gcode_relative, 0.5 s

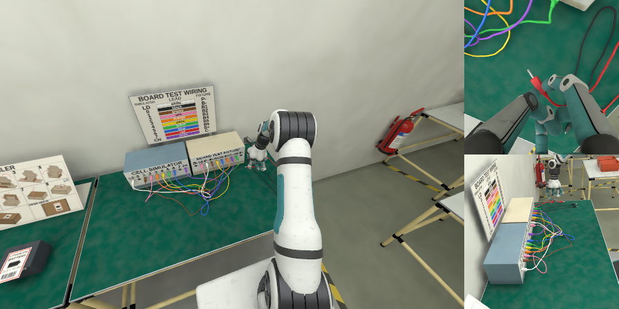R 660 -175 981, 9 20 -98, -53 -82 -21, 39, tips 0 28 100, 12 -2 144, 16 22 109, -16 22 108, -11 -1 143. Base. Camera 22 159 1732, 69 -24 -68, -32 -95 0

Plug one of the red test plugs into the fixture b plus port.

G91 G1 X26.1 Y5.0 Z-5.7 A7.0 B-3.9 C-48.1 S39.4
